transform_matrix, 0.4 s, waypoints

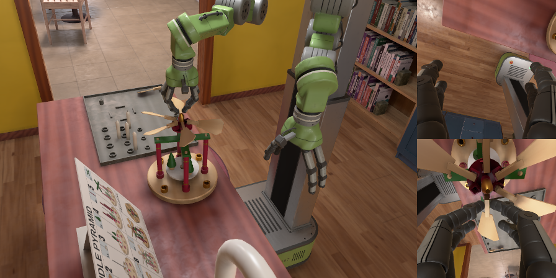R 508 129 274, -1 -15 -99, 98 -19 2, 6, tips 18 -9 146, 18 13 148, -18 27 147, -18 -27 147. L 335 499 278, 0 1 -100, 27 -96 -1, 126, tips 18 74 147, 18 -74 147, -18 -74 147, -18 74 147. Base. Camera 810 1034 879, -32 -72 -61, -93 38 4
right matrix: 0.192 0.981 -0.007 0.508 0.970 -0.191 -0.148 0.129 -0.147 0.021 -0.989 0.274; gripper: 0.006; thumb: 0.018 -0.009 0.146; index: 0.018 0.013 0.148; middle: -0.018 0.027 0.147; ring: -0.018 -0.027 0.147
left matrix: 0.962 0.274 0.003 0.335 0.274 -0.962 0.006 0.499 0.005 -0.005 -1.000 0.278; gripper: 0.126; thumb: 0.018 0.074 0.147; index: 0.018 -0.074 0.147; middle: -0.018 -0.074 0.147; ring: -0.018 0.074 0.147
base: 0.000 0.000 0.000

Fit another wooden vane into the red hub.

right matrix: 0.186 0.982 -0.027 0.507 0.969 -0.188 -0.163 0.128 -0.165 0.004 -0.986 0.278; gripper: 0.017; thumb: 0.019 -0.017 0.147; index: 0.018 0.018 0.147; middle: -0.018 0.019 0.147; ring: -0.018 -0.019 0.147
left matrix: 0.962 0.274 0.004 0.334 0.274 -0.962 0.005 0.498 0.005 -0.004 -1.000 0.279
